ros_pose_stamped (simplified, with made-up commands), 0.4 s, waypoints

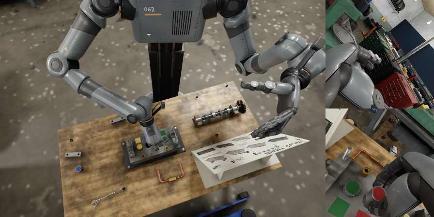R 462 -56 917, -1 4 -100, 96 30 0, 22, tips 16 25 123, 25 64 125, 6 63 124, -14 43 56. L 523 192 1410, 14 -99 -4, -99 -14 8, 96, tips 17 13 122, 29 -106 123, 6 -107 125, -18 -107 121. Base. Camera 720 -25 1819, -43 0 -90, 1 100 0
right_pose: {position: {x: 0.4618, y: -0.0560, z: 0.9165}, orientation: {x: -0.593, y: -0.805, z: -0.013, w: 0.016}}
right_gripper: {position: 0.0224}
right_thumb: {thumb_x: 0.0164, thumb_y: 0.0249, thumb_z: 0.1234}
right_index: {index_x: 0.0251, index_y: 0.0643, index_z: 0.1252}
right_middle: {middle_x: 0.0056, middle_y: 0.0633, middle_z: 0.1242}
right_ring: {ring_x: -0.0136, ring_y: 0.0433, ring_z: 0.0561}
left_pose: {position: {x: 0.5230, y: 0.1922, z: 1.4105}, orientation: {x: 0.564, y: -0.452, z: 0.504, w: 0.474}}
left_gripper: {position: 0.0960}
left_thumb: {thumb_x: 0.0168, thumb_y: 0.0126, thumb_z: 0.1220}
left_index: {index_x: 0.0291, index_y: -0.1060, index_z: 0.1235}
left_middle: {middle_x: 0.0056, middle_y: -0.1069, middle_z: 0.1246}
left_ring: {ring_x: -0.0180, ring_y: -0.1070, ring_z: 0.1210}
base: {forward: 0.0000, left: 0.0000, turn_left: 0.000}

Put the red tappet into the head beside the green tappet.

right_pose: {position: {x: 0.4615, y: -0.0566, z: 0.9144}, orientation: {x: -0.592, y: -0.805, z: -0.018, w: 0.015}}
right_gripper: {position: 0.0077}
right_thumb: {thumb_x: 0.0183, thumb_y: 0.0381, thumb_z: 0.1203}
right_index: {index_x: 0.0241, index_y: 0.0554, index_z: 0.1229}
right_middle: {middle_x: 0.0056, middle_y: 0.0586, middle_z: 0.1225}
right_ring: {ring_x: -0.0134, ring_y: 0.0434, ring_z: 0.0561}
left_pose: {position: {x: 0.5224, y: 0.1919, z: 1.4108}, orientation: {x: 0.564, y: -0.452, z: 0.504, w: 0.474}}
base: {forward: 0.0001, left: 0.0000, turn_left: 0.000}
